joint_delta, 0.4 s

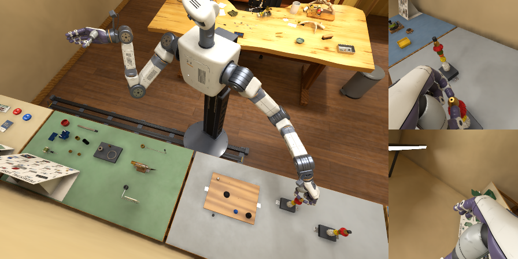R joints 49 15 26 143 -7 -96 81, 451 -447 623, 99 3 11, 2 -100 2, 96, tips 15 -12 123, 21 106 124, 4 106 125, -13 107 122, -28 104 102. L joints -26 42 57 93 28 -70 60, 293 774 162, 37 1 -93, 1 -100 0, 6, tips 18 -31 107, 18 -61 108, 6 -43 68, -10 -41 60, -22 -41 55. Torso joints 806. Base. Camera 736 475 1186, -38 -32 -87, -61 79 -2

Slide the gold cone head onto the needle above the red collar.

L506489487488490521499499t500500499m500500500r500500500l500500500 B500500500
